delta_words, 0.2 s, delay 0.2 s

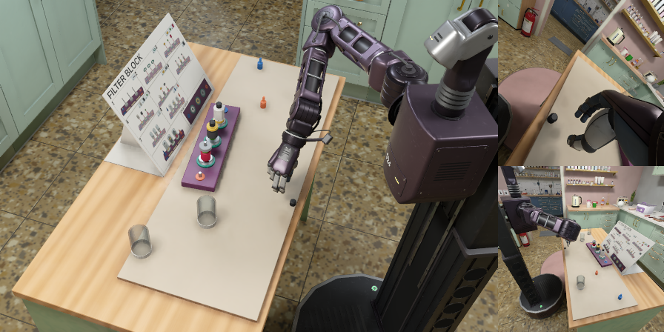R 134 1100 949, -1 100 1, -52 0 -86, 29, tips 12 19 105, 20 60 105, 5 60 105, -8 34 55, -18 33 50. Base. Camera 1168, 3 74 68, 100 -4 0

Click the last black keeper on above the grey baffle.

R right 26 down 12 near 24 ccw 6 close 1t500500500i500500500m500500500r500500499l500500500 B500500500
